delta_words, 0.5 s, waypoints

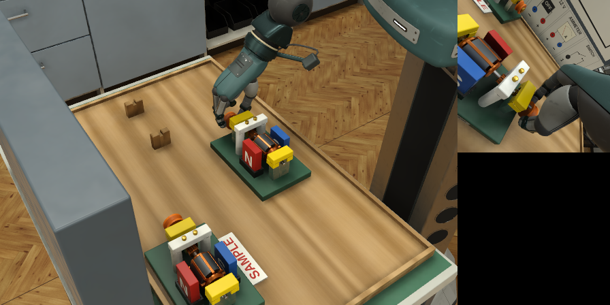R 0 606 737, -7 99 11, -83 0 -56, 15, tips 14 26 124, 15 67 125, 7 44 65. Base. Camera 665, -1 69 73, 100 1 0

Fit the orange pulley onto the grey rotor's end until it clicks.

R left 4 up 7 away 6 tipaway 1 close 15t501505499i501494499m500500500 B500500500
